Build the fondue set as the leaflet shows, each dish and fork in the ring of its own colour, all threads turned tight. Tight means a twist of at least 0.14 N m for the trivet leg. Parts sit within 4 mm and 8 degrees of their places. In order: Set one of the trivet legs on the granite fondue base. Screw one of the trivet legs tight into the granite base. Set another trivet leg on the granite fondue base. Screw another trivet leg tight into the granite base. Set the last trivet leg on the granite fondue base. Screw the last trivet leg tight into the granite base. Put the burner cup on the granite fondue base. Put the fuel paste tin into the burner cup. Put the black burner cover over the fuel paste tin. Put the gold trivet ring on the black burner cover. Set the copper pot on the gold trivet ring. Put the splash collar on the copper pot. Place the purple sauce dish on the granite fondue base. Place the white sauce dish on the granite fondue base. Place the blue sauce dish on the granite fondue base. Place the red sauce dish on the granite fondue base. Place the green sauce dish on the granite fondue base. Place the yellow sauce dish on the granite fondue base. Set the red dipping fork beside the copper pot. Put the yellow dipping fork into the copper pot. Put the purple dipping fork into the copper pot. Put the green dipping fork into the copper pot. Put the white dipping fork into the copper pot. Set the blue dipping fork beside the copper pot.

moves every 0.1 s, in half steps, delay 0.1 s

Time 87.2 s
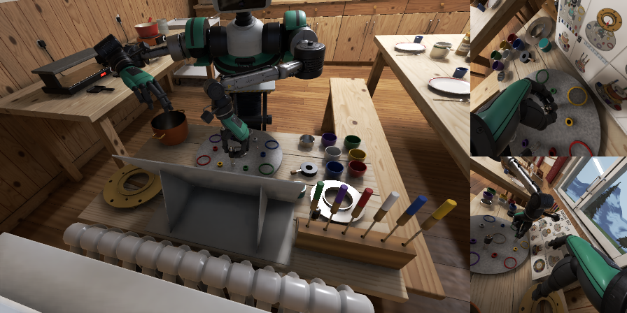C542 R432580404520597483574474438096t515488623i523606624m506606625r490540567l479539560e378569499 L487619389471595509410469531020t516470624i524435625m505435625r490460562l479461556e554563430

L496500495500606500500t500484495i499507498m500510496r500500497l500499498
L496500495500614500500
L495500497500614500500t500485495i499506498m500509496r500499497l500500498e542494502
L494500498499614502500t500485496i499505499l500499498
L493498500499614502500t500483495i499506499
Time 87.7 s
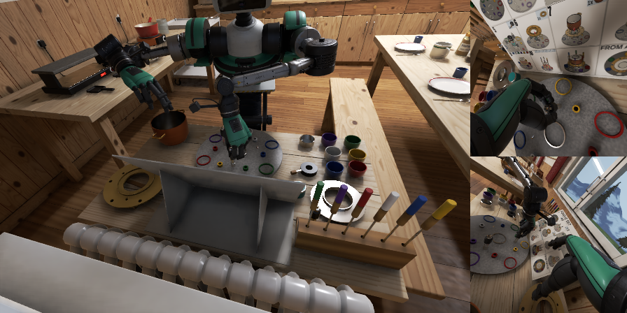C542 R432580404520597483574474438096t515488623i523606624m506606625r490540567l479539560e378569499 L487619389488595528463470588020t516471624i523436625m505436625r491460559l479459553e563561430

L493498500500614500500t501480494i499508498m500511496r499499499l500499498e529508503
L492500502500614500500t500483495i499507498m500510496
L493500503500614500500t501482494i499507498r499499499
L495498504500614500500t501480494m501510496r500498499e504516501
L495498504500616500500t501481494
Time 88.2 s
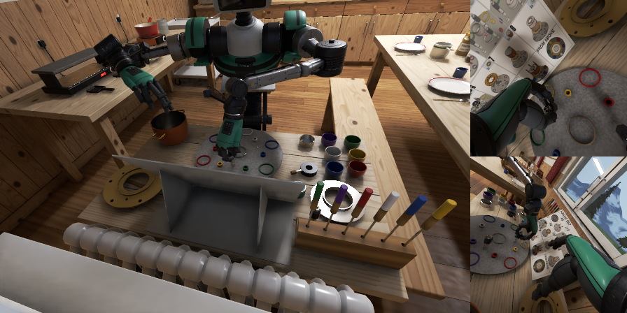C542 R432580404520597483574474438096t515488623i523606624m506606625r490540567l479539560e378569499 L487619389521595523563469572020t515471624i523436625m505436625r490458556l478458551e569564431

L495498507500616500500t501482494i499506498
L497500508500614500500
L497498508500614500500t501484495i499505498m500509496e466512496
L499498509500616500500i499505499e458506498
L500498507499616497500e452504499
